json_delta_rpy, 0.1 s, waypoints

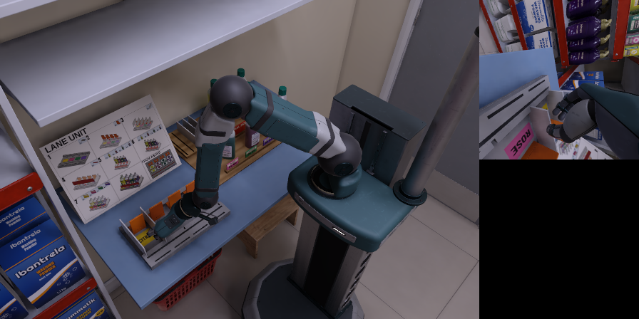R 436 -344 945, -4 -63 -77, 99 5 -9, 19, tips 16 30 124, 21 64 125, 4 64 125. Base. Camera 753 349 2022, -48 -50 -72, -73 69 1

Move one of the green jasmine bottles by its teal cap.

{"arm": {"position": {"x": -22.9, "y": -8.8, "z": 13.7}, "rotation": {"roll": -0.1, "pitch": -0.3, "yaw": 0.1}, "grip": 0.48, "thumb": {"thumb_x": 0.0, "thumb_y": -14.0, "thumb_z": 0.0}, "index": {"index_x": 0.0, "index_y": 14.0, "index_z": 0.0}, "middle": {"middle_x": 0.0, "middle_y": 13.0, "middle_z": 0.0}}, "base": {"forward": 0.1, "left": 0.0, "turn_left": 0.0}}
